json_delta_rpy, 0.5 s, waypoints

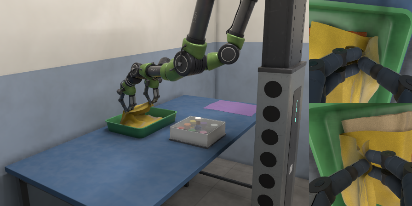R 614 -87 123, 17 0 -99, -99 0 -17, 0, tips 0 3 142, 12 15 145, -12 15 145. L 619 107 123, 16 0 -99, 99 0 16, 0, tips 0 5 141, 12 -7 145, -12 -7 144. Base. Camera -414 1234 555, 58 -77 -26, -80 -59 -3

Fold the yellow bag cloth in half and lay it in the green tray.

{"right": {"position": {"x": -39.3, "y": 2.2, "z": -29.3}, "rotation": {"roll": 0.0, "pitch": 0.7, "yaw": 0.0}, "thumb": {"thumb_x": 0.0, "thumb_y": 15.4, "thumb_z": -9.8}, "index": {"index_x": 0.0, "index_y": -14.6, "index_z": -5.5}, "middle": {"middle_x": 0.0, "middle_y": -12.9, "middle_z": -4.4}}, "left": {"position": {"x": -34.1, "y": 2.4, "z": -30.0}, "rotation": {"roll": 0.0, "pitch": 0.8, "yaw": 0.0}, "thumb": {"thumb_x": 0.0, "thumb_y": -12.7, "thumb_z": -6.5}, "index": {"index_x": 0.0, "index_y": 13.0, "index_z": -6.2}, "middle": {"middle_x": 0.0, "middle_y": 12.8, "middle_z": -6.0}}, "base": {"forward": -0.1, "left": -0.2, "turn_left": 0.0}}
